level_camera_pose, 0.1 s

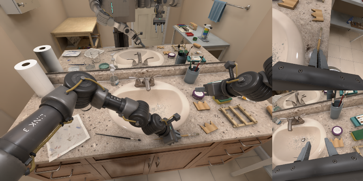R 319 387 406, -16 70 69, 98 0 22, 45. L 215 586 266, 71 70 8, 12 0 -99, 6. Base. Head -5 44. Camera 1463, 0 70 71, 100 0 0
R580597351484570569598500522045 L554647317571570508512500401006 B500500500 E500500

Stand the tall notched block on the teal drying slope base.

L554647316571570508512500401030
